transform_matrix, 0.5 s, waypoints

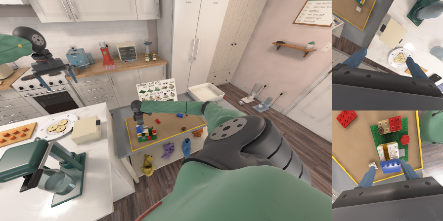R 684 -327 124, 0 0 -100, -87 49 0, 70. L 900 -35 533, 0 0 -100, 0 100 0, 110. Camera 127 -61 846, 52 -51 -69, -70 -71 1
right matrix: -0.487 -0.874 -0.003 0.684 -0.874 0.487 -0.004 -0.327 0.005 0.000 -1.000 0.124; gripper: 0.070
left matrix: -1.000 -0.001 -0.002 0.900 -0.001 1.000 0.002 -0.035 0.002 0.002 -1.000 0.533; gripper: 0.110

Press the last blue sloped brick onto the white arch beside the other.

right matrix: -0.068 -0.998 -0.003 0.643 -0.998 0.068 0.001 -0.516 0.000 0.003 -1.000 0.138; gripper: 0.073
left matrix: -1.000 -0.002 -0.002 0.899 -0.002 1.000 0.003 -0.035 0.002 0.003 -1.000 0.533
